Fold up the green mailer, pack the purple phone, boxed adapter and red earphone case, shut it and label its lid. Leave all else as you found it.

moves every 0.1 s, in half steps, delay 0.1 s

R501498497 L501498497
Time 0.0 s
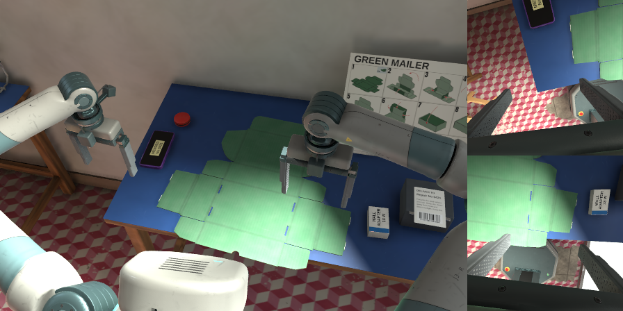C550 R532718400500600500594500466128e604665356 L402729437500600500594500466128e335674386

B498504500
B494515500
B489530501
B484543502
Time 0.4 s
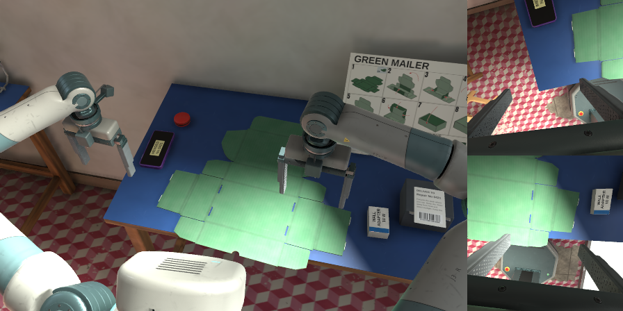C550 R527718399499600500594501466128e598665356 L397728436499600500594501466128e328674386

B480552502
B479556502
B479555502
B481549501
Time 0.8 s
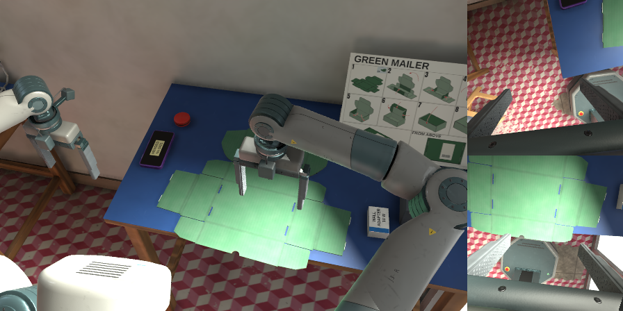C550 R504718399500600500594500467128e579665357 L373729436500600500594500467128e310674385

B485539501
B491525501
B496511501
hold
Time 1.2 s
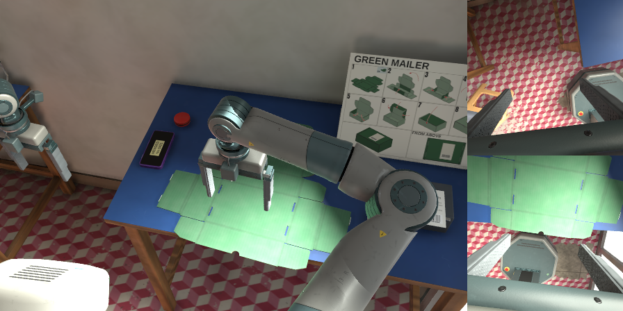C550 R487718399501600500595499467128e561665356 L357729435500600500595499467128e291674385

hold
hold
hold
hold
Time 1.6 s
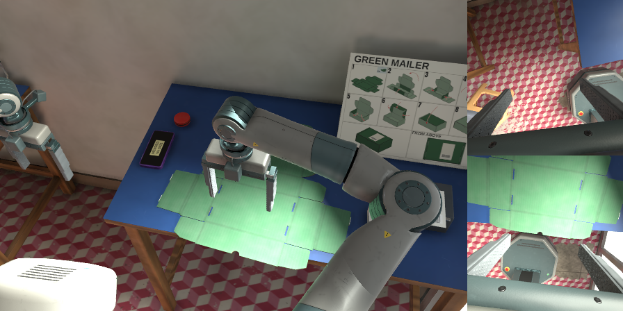C550 R489718399500600500594500467128e561665356 L359729435500600500594500467128e292674384

hold
hold
hold
hold
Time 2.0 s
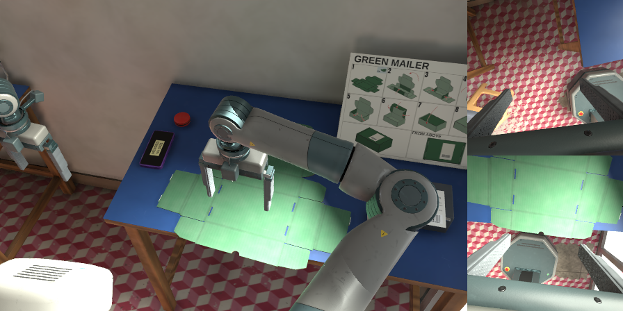C550 R488718399500600500595500467128e561665357 L358729435500600500595500467128e291674384

hold
hold
R520522490501500502492 L545512487500500500493
R541544484501500502484 L589528477499500498486
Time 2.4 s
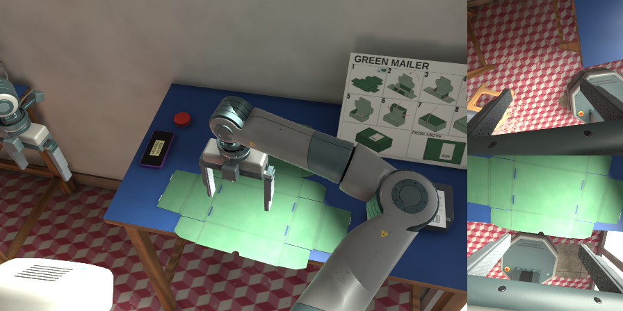C550 R489718399500600500595500467120e561665356 L359729435500600500595500467121e292674385

R559564480 L625540468
R565570477501500502492 L636544464499500498493e569474568
R563570478501500502500 L636544464
R559570475502500504492 L634544463500500496493
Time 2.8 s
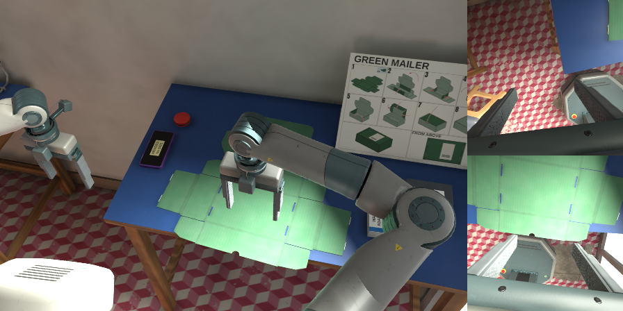C550 R497728396499600500595501467104e567671352 L377735431500600499594500467107e299672393

R560570477 L634544463
R562570476501500502492 L636544464500500496492
R562570476501500502500e542544446 L637546466e610492575
R561570479501500502492 L637546466498500496493e619492571
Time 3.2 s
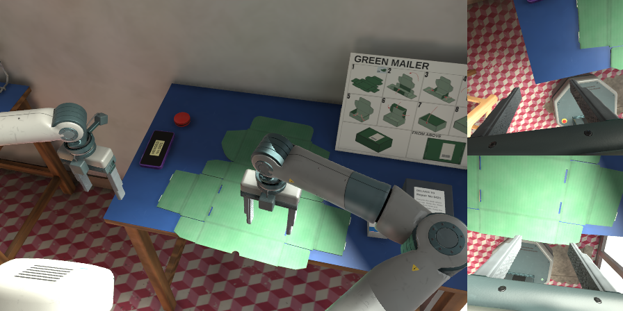C550 R508742393497600501594503467088e578682341 L402744425502600499595498467092e318668408

R561568479 L636546464e624496566
R560568477501500502492 L634544465500500496493e627502560
R558566478502500504500 L634544465500500496500e632510556
R553568481 L634544465500500496493e631516549
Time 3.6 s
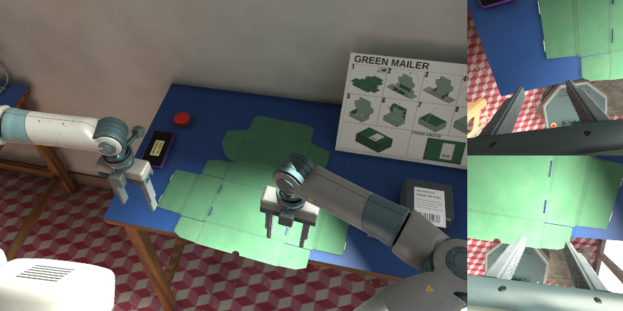C550 R517752390496600501594504467072e582687334 L421751420503600499595497467078e334667416

R541568484 L630546465e632520542
R528568489 L623548469e626524534
R514560493 L597560475
R503548496502500499497 L568568480
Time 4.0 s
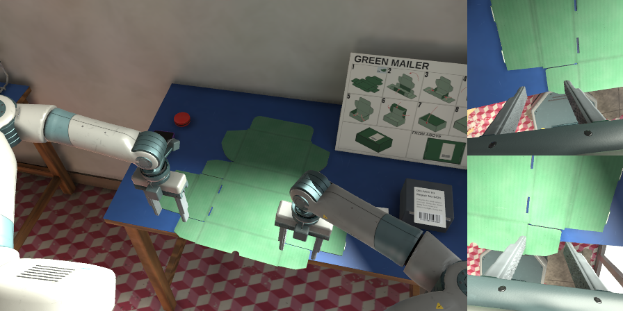C550 R524764388495600501594505467072e587694326 L445760415504600498595496468071e360671425

R499536498 L536564487
R497526499 L514550493500500496500
R497516499500500500500 L503528496
hold
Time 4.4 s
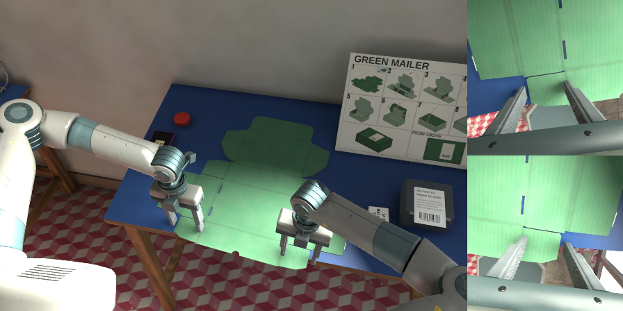C550 R524769388495600502594505467069e587697325 L449769413504600498594495467071e366676426

hold
hold
hold
hold
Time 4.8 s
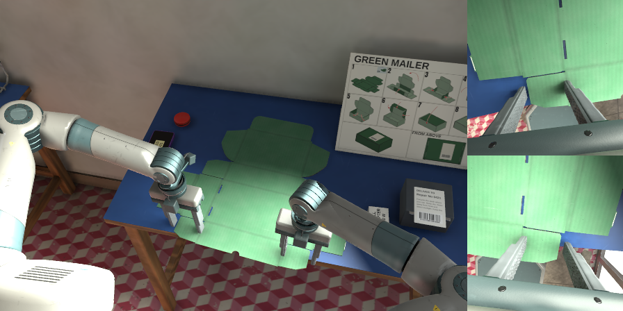C550 R524769388496600502594504467069e586697326 L449769413504600499594495467071e366677426

R488504503 L510504497
R478502506 L519502493
L522500494
R483500506 L517498494
R490492503 L509490496498500496497
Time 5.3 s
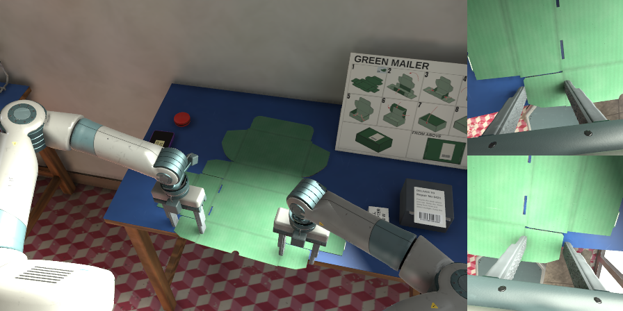C550 R523769388497600501594504467070e585697328 L451769413503600499595497468072e369677426

R488482503502500504496 L509480496
R488466503504500507500 L509464496498502492495
R484450503505500511491 L513450494497502488488e476480496
R476440505507500519500 L520438490495500480500e466480494
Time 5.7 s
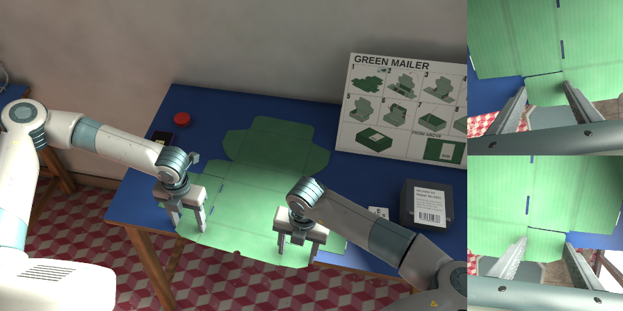C550 R524767388496600501594504467064e586695327 L451767413503600499595497468064e367675426

R464436509510498524487 L533434486492500475487e466484494
R453440514511498530500 L543440483489500470500
R438452519512498534486 L558452478488502466486
R433470522510500535500 L562472476487502464500
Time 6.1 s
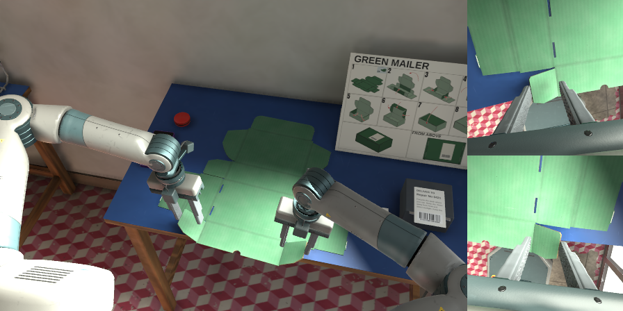C550 R520755389487599505593514467044e587692324 L454755412513599496594486468044e362671425

R429494524511500537493 L565494475487500464493
R429512524510500535500 L565512475488500466500
R433530522510500535495e502544490 L564528475487500469495
R438548519511500530500e499546494 L558546478489500472500
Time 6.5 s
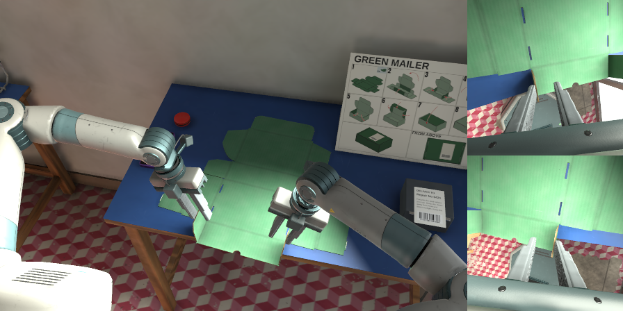C550 R511750392472595511590530469034e587694324 L463750409529595491590469469034e361674425

R450562516508500525500 L547560482491500478500
R455548513507500519500 L541546484495500480500
R465542506505500511500 L528542484497500486500e506542504
R477538503 L516540488
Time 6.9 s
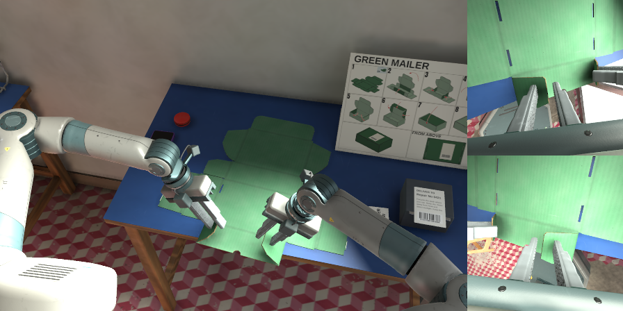C550 R502760396457589514584545471030e587703323 L473759406542589485585455471030e361686427

R487532502 L508534494
R496520500
R499502498500500500507 L500500500501500502507
R502454499497500490500 L496454502503500510500
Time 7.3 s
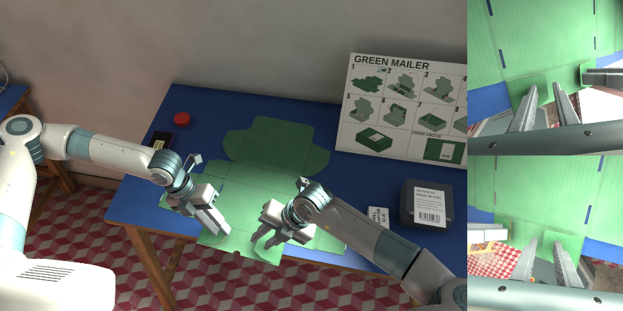C550 R499764396456588515583547471031e587705324 L475764405544588485583453471029e362689427

R507412505493500481508 L495410509507500519508
R518386522492500475500 L499386530510500524500
R532396542490500471508e469416569 L499396552511500528509e552406492
R556432568491500473500 L498432588509500527500e550434493
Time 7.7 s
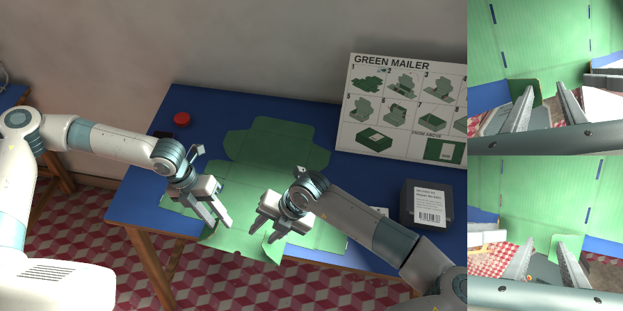C550 R501752398464593513588538470052e584695331 L474751408536593488588462470053e368676426

R577468589489500474508 L494468619509500527507
R597502597490500476500 L483504638508500525500
R609524596493500477507 L473524645509500522507
R616534592493500477500 L464536645508500521500
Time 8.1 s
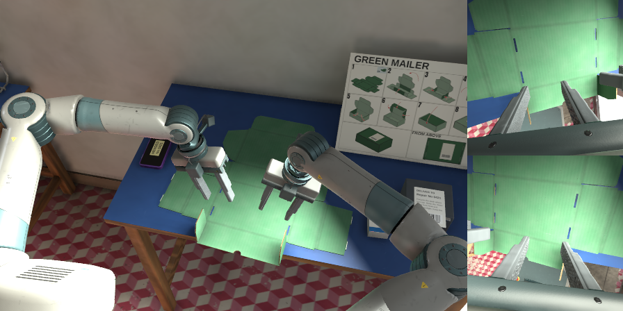C550 R514747413478597507592523468067e578689341 L473746427521597492592477468067e375672426

R619540589493500477503 L461540644510500520503e538526504
R613548589494500478500 L465550642510500520500e550528502
R604560589497500481500 L473560636509500518500e561536501
R579576575499500485500 L484574608506500513500
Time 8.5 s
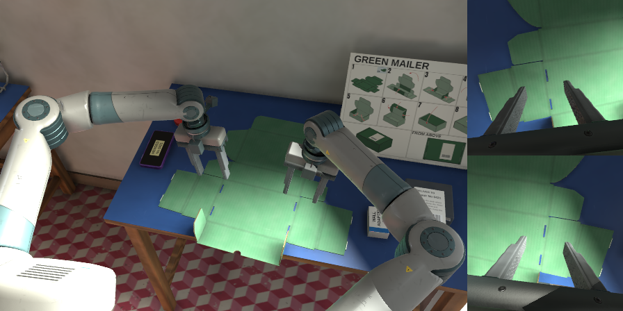C550 R533753428489599502594511468070e572690349 L468753450510599496594489468070e382676426

R552586557499500489500 L493584577506500508500
R525580532 L499580543504500505500
R510562515 L500564518
R502536504 L500536504
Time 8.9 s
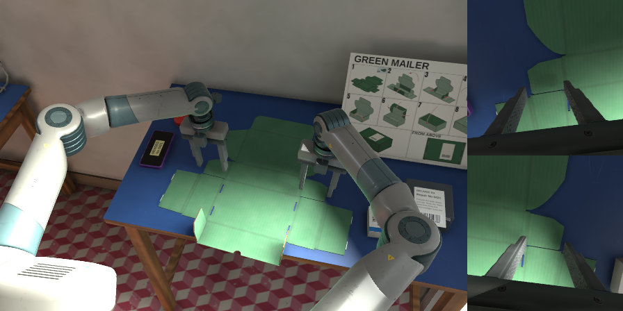C550 R541766437494600501594506468070e568696354 L467766463505600497594494467070e388684427

L499516498
hold
hold
R490504503 L512504497
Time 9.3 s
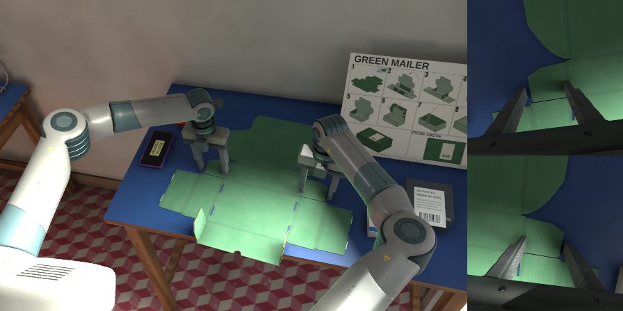C550 R542769437495600502594505468070e568697354 L467769463505600498594495467070e388685427

R486502507 L524504495
L524504495
R487500506 L518502496
R492492502 L509494496
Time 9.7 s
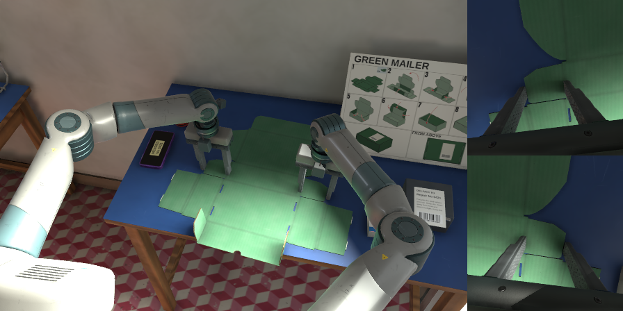C550 R541769438496600501594505467071e567697355 L469769463504600498595496468071e392686426

R490482503501500502495 L509484496500500496495
R490466503503500505500 L511468495498500492500e497484499
R483452502505500511492 L513452491498500487491
R477438503508498516500 L519438489496502482500
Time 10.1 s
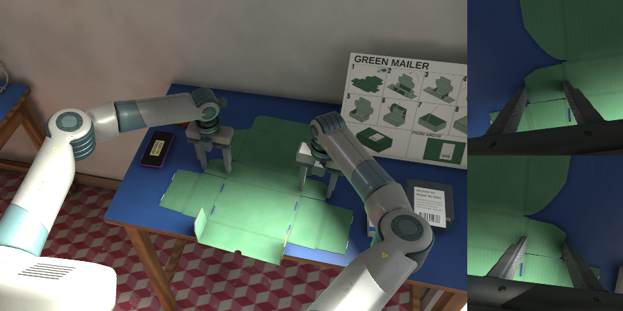C550 R542767438496600501594504467063e567695355 L469767464504600498595496468063e390683426

R464434509509498522487 L531434482493502477487
R453440514510498529500 L542440482490500471500
R438454519511498532487 L557454476489500468487
R435472521510500535500 L563472474488500466500
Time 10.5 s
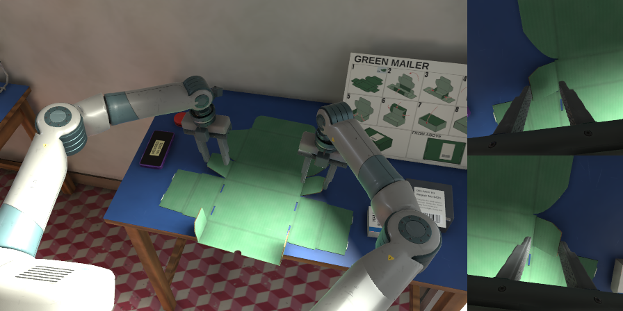C550 R538755439486599505593515467043e569692353 L472756462514599496594486468043e387680427

R428494522510500535494 L569494473485502465493
R431514523510500535500e501534497 L571512472485500465500
R435530521510500533494e499544498 L567532474486500467495e497554504
R440548518508500530500 L559550475489500472500
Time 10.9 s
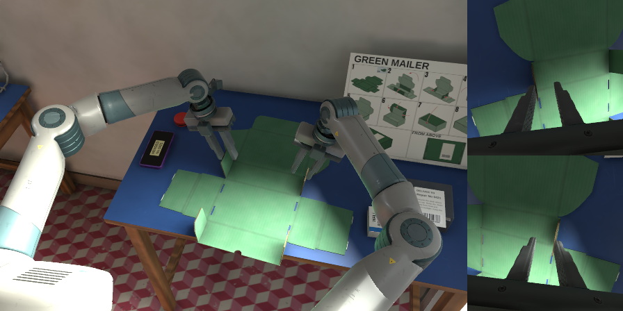C550 R527750443469594512589533470028e569695353 L482750459532594490589467469029e386684427

R452562515507500523500 L548566481491500478500
R455548513507500519500 L540550482494500483500
R464542504 L528542484498500487500
R476538501 L516538488
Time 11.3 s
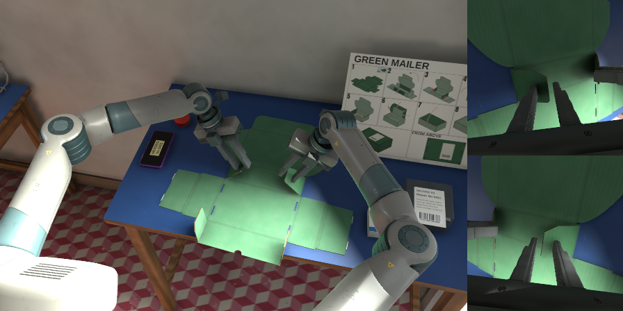C550 R521759446458590514585544471029e568702353 L490759456541590485585456471030e386691427

R487532502 L510532493500500496500
R496520500501500502500 L504520498
R499502498500500500507 L499500498500500500506
R500454496498500492500 L495456498503500510500
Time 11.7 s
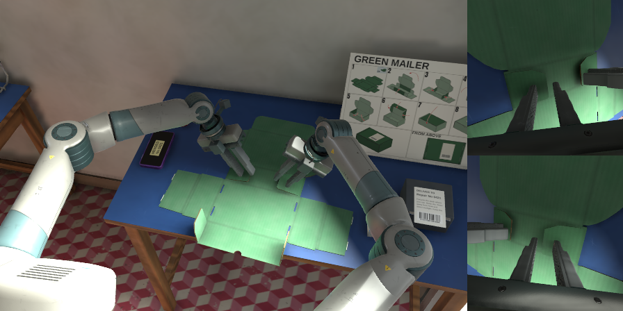C550 R518764446456588515583547471029e568706353 L493765455544588485583453471030e386696427

R502410490493500481512 L488414495507500519510e525430497
R509384473491500473500 L473384486511500526500e520402495
R520386450489500470507 L451386473511500528507e504394494
R538416419489500468500 L418416460511500530500
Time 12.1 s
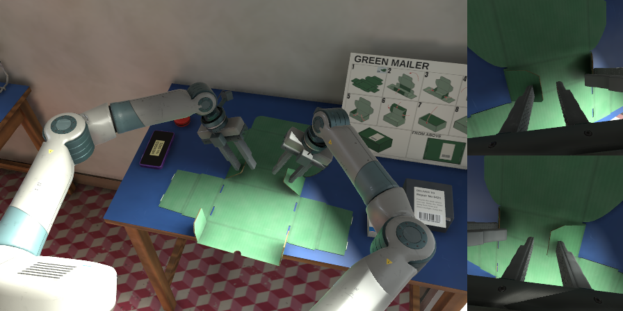C550 R519751444465593512588538470050e568694354 L491752454536593488588463469050e388682427

R556448397489500470508 L390448454509500531508
R574486388489500474500 L369486460508500530500
R586516389491500478508 L360516469507500523508e411478499
R596540395491500482500 L356540479505500520500e403494498
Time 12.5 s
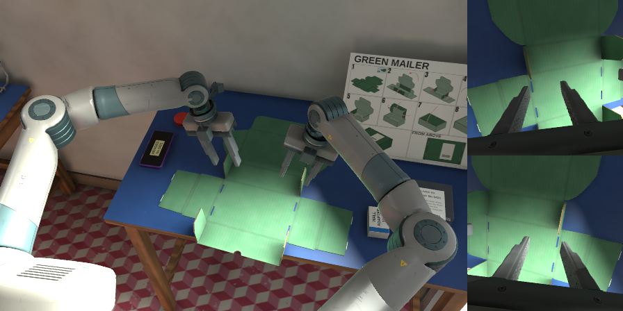C550 R528744428481598508592521468066e576687344 L473744447520598494592479468066e377672426

R600554400492500484504 L357554486503500516504
R601564406493500486500 L360564491503500516500
R597572417495500485500e541522424 L369574495503500516500
R576584438496500487500 L400584500504500513500
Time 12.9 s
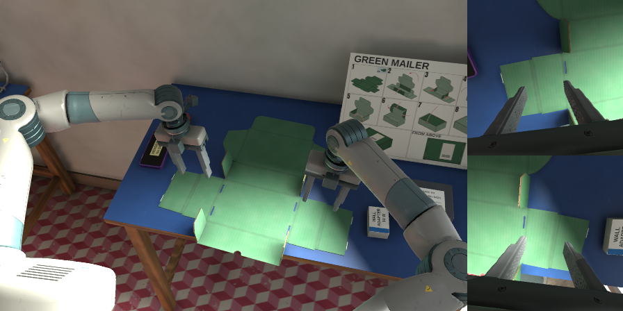C550 R545753413490599504594511467070e585691329 L450753445511599497594489468070e360674425

R551592459 L432592502503500510500
R526582481 L465582502e495540504
R510560493 L485562501
R503532496499500498500 L496534497
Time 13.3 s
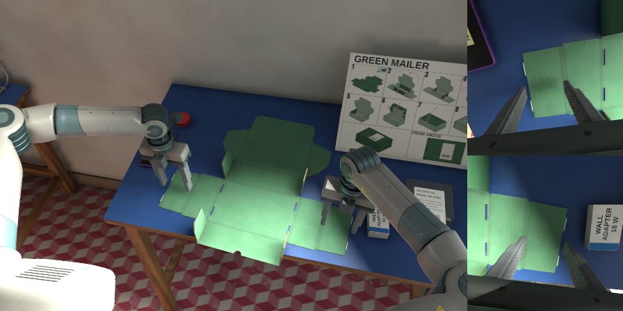C550 R553767406495600502594506467070e587696325 L440767446505600498594494468070e356680425

hold
hold
hold
R487504502498500501503 L510506493499500498503
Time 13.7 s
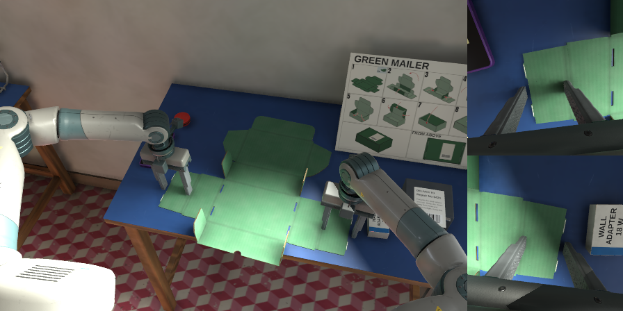C550 R554769406495600502594505467070e587696325 L439769446505600499594495467070e357680425

R478504504498500501503 L522506489
R478502504 L522506489499500498500
R479500503 L520502490499500498500
R487494502499500494500 L513498494503500505500
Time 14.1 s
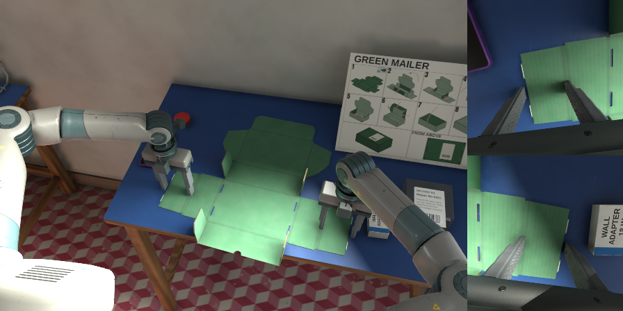C550 R552769407496600501594504467074e586696327 L441769445503600499594497467073e359680426

R491488500496500487500 L508490494504500513500
R487476502493500481500 L510480493507500519500
R486464503494500483496 L513468491505500515497
R480452505499500498500 L518454491501500502500
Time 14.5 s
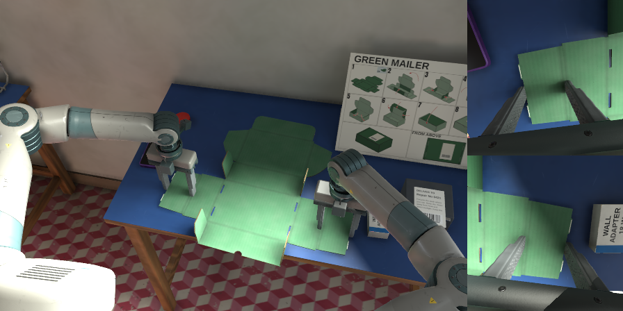C550 R552768407505600498594495467073e584694331 L442768445495600502594505468074e366677426

R472444507507498514500 L525444488495500485500e489480496
R465442510511500526500 L530442488491500473500
R463446511512500530500 L533446486489500470500
R470464508507500523500 L525464488492500475500
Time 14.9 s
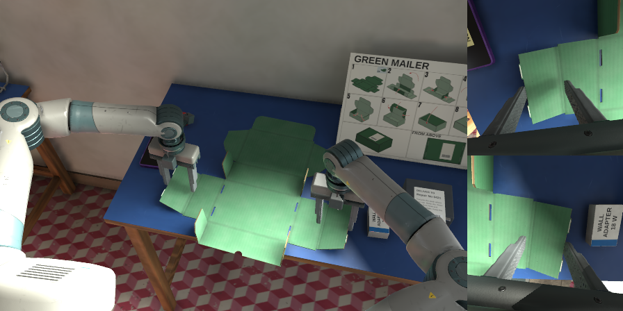C550 R549759407500600500594500467072e585691329 L445760444500600500595500468072e363674425

R484486503 L513484494495500485500
R505508496 L493508499
R518516491501500502500 L479514503499500498500
R513480494 L479480497500502500500
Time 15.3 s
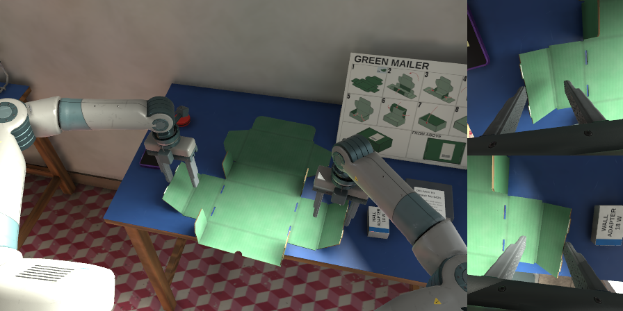C550 R548757408493600502594507467071e586692327 L445757443507600498594493468071e359675425

R497436499501504502503 L484436486500506500497
R473420509497526508500e491464518 L491420464502532499500e488458490
R451438513494552514504 L492438444503560501495
R435466521490574520500 L492468426504582503500
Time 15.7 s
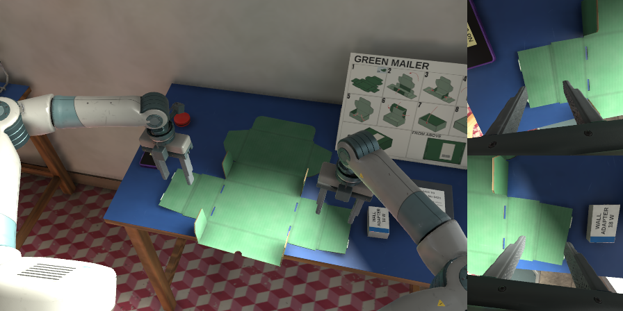C550 R548750408492600502593508464073e586689327 L443751442507600498593493463067e356671424

R425482528489584523503 L493484417504592503497
R417486532490586525500 L494490410504594503500e502494499
R415488531490588525503 L492490406504596503496
R415492531490588525500 L491490404504596503500
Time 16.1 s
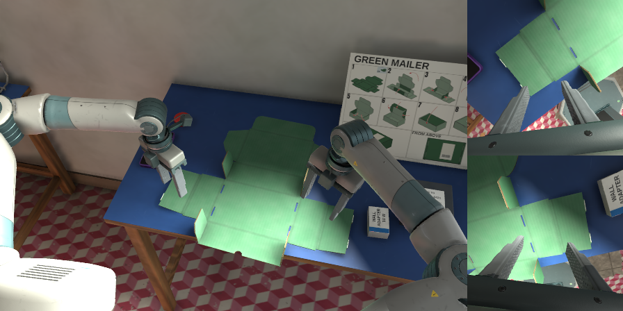C550 R535746413480598503562515423083e583688333 L442746427504600498560496420057e355668423

R419500531488588526500e488510521 L491490404504596503497
R420518533486584527500e488520521 L494492407504594503500
R421536534485580529500e488528521 L497496408504594503500
R423566533484576530500 L504502409504588503500
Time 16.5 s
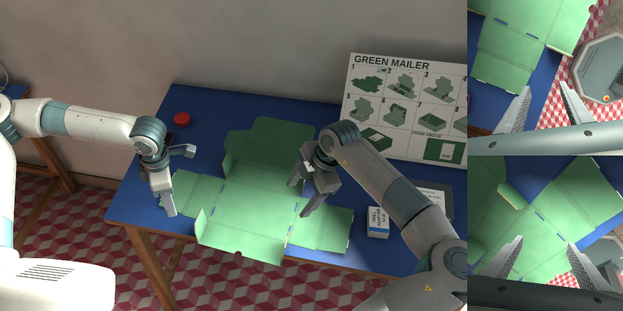C550 R522747418469595509516515402083e581690336 L441745412501600499509499400054e357667423

R429588533482572531503 L513512409501576502500
R442598526482560527500 L532534406501552502500
R455594522486546522500 L550554411500526500497e597526512
R471580514493528512500 L558570432500510500497e597534512
